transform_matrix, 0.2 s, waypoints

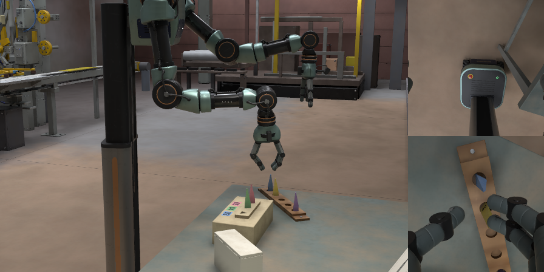R 439 -244 930, 6 12 -99, 99 11 8, 22, tips 0 -20 145, 12 19 146, -12 19 146. L 614 93 1104, 0 0 -100, 0 -100 0, 126, tips 0 75 145, 12 -74 147, -12 -74 147. Base. Camera 298 -1989 1395, -4 98 -20, 100 4 0
right matrix: -0.123 0.990 0.063 0.439 0.987 0.115 0.116 -0.244 0.108 0.076 -0.991 0.930; gripper: 0.022; thumb: 0.000 -0.020 0.145; index: 0.012 0.019 0.146; middle: -0.012 0.019 0.146
left matrix: 1.000 0.000 -0.002 0.614 0.000 -1.000 0.001 0.093 -0.002 -0.001 -1.000 1.104; gripper: 0.126; thumb: 0.000 0.075 0.145; index: 0.012 -0.074 0.147; middle: -0.012 -0.074 0.147
base: 0.000 0.000 0.000

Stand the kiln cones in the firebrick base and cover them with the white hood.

right matrix: -0.159 0.985 0.073 0.445 0.980 0.148 0.130 -0.223 0.118 0.092 -0.989 0.922
left matrix: 1.000 0.000 -0.002 0.614 0.000 -1.000 0.000 0.093 -0.002 0.000 -1.000 1.105
